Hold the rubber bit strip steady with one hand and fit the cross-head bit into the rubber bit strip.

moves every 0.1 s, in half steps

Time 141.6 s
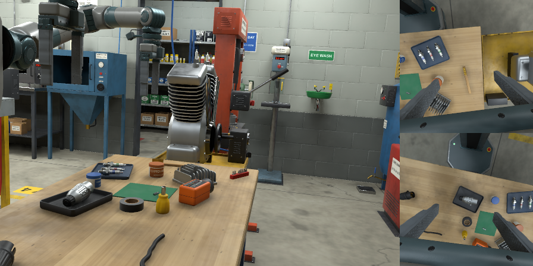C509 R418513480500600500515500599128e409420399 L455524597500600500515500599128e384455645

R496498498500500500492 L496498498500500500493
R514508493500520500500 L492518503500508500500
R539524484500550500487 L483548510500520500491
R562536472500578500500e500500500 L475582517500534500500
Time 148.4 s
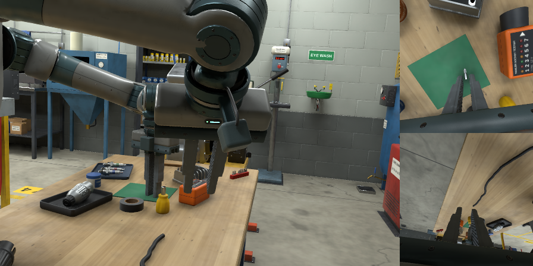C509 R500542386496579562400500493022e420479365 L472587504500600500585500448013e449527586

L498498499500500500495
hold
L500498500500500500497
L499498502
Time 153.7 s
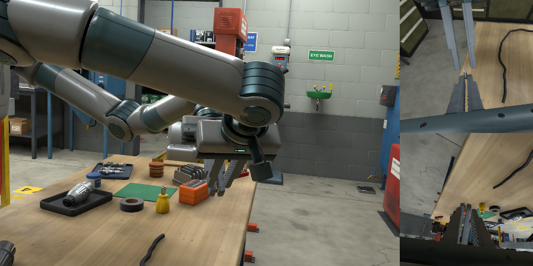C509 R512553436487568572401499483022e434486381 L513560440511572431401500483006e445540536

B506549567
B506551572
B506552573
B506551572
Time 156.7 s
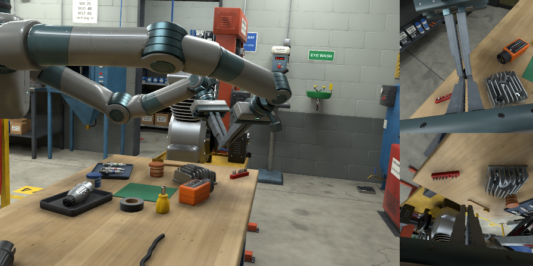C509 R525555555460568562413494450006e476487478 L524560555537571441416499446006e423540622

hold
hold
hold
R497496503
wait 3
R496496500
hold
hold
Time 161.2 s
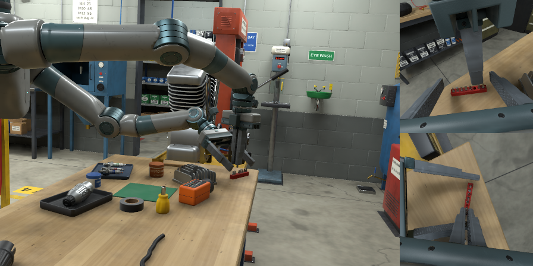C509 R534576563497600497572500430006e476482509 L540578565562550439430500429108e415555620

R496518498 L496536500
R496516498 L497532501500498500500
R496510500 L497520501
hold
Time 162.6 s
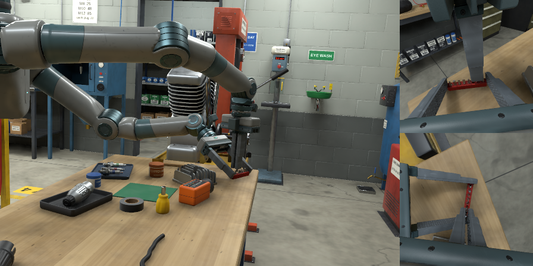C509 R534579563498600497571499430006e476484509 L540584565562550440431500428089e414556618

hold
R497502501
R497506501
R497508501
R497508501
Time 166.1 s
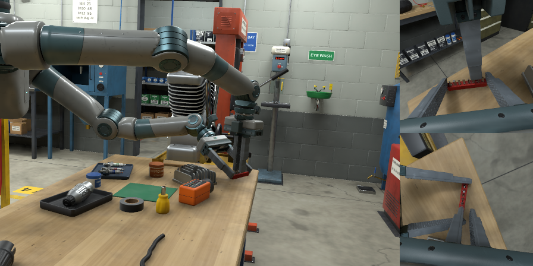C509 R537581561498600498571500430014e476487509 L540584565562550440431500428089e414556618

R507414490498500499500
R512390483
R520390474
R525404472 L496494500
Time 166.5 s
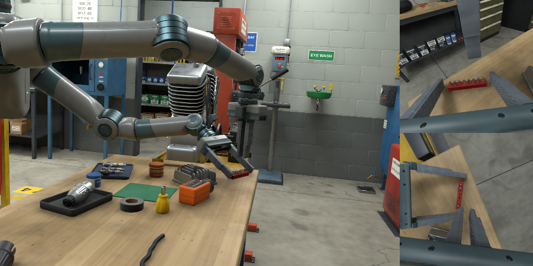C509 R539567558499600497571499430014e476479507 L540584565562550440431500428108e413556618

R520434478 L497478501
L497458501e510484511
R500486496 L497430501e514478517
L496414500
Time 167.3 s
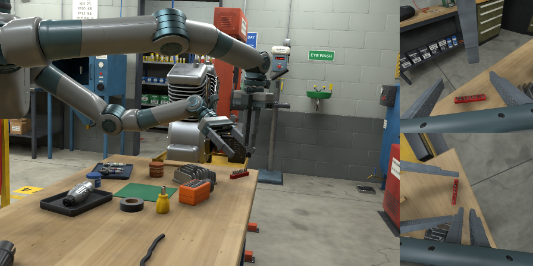C509 R542558555498600497571499430014e476476507 L540566565563550440431500428108e416552622

hold
hold
hold
L496496500
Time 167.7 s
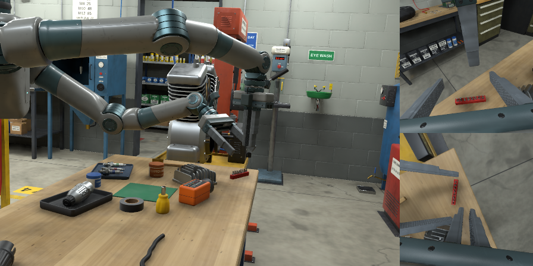C509 R542559555498600497571499430014e476476507 L540565565562550440431500428108e417551622

hold
hold
hold
hold
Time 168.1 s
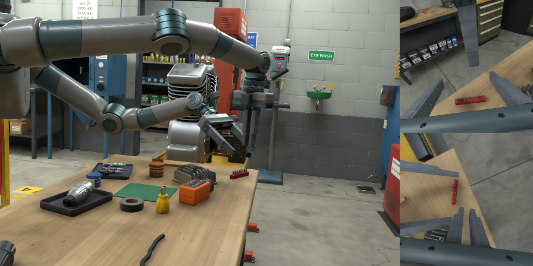C509 R542559555498600497571499430014e476476507 L540564565562550440431500428108e417551622

hold
hold
hold
hold
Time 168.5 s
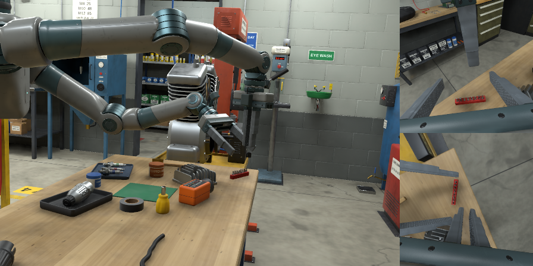C509 R542559555498600497571499430014e476476507 L540564565562550440431500428108e417551622

done
